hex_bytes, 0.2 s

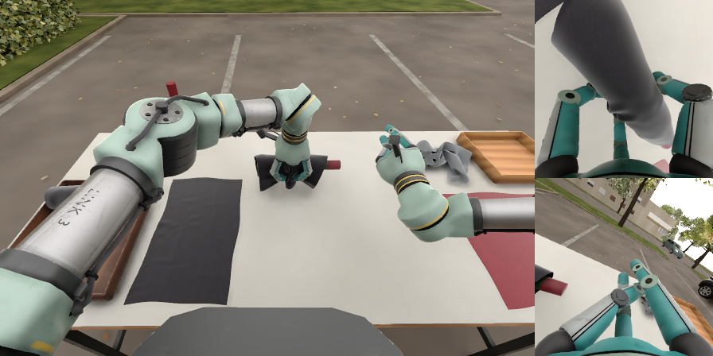R 285 367 506, -1 0 100, 100 1 1, 30, tips 0 34 129, 13 12 156, -15 8 156. L 62 498 520, 0 98 21, -2 -21 98, 53, tips 0 50 147, 18 -20 144, -17 -20 144. Base. Head 0 45. Camera 1396, 0 71 70, 100 0 0

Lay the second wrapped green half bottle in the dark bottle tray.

800800800800800800CA28008008008008008008008008008E87A76CA7DA7FE7FFBAD8008008007F380B7F98108107FB800800800800800
